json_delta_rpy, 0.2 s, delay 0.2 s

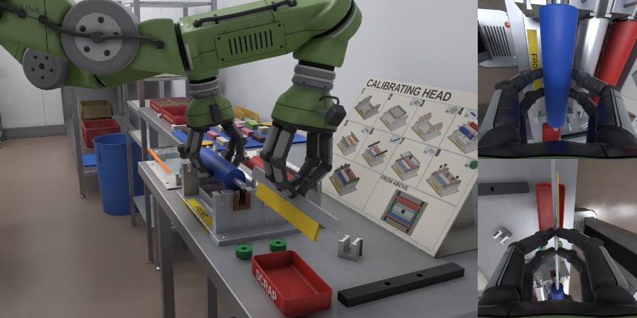R 428 -315 144, -21 0 -98, -98 1 21, 0, tips 19 -9 146, 18 5 145, -18 5 145, -18 -10 145. L 425 -14 97, 17 0 -99, 99 0 17, 36, tips 19 25 146, 18 -27 146, -18 -27 146, -18 26 146. Base. Camera 98 -925 381, 36 89 -27, 93 -38 0

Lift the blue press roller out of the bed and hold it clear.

{"right": {"position": {"x": -2.0, "y": 13.2, "z": 0.4}}, "left": {"position": {"x": 0.4, "y": 13.6, "z": 23.4}, "rotation": {"roll": 0.0, "pitch": 1.9, "yaw": 0.0}, "grip": 0.17}}
